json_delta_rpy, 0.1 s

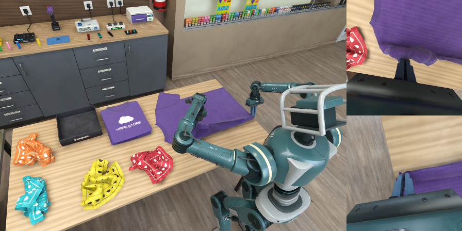R 466 -247 72, -33 0 -94, 1 100 0, 6. L 467 249 163, 1 0 -100, -1 -100 0, 3. Base. Camera -214 774 1102, 61 -34 -72, -43 -90 6

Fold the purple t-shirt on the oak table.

{"right": {"position": {"x": 5.6, "y": -0.6, "z": -0.1}, "rotation": {"roll": -0.2, "pitch": 0.5, "yaw": 0.0}, "grip": 0.07}, "left": {"position": {"x": 11.3, "y": 0.2, "z": -2.5}, "grip": 0.00}}
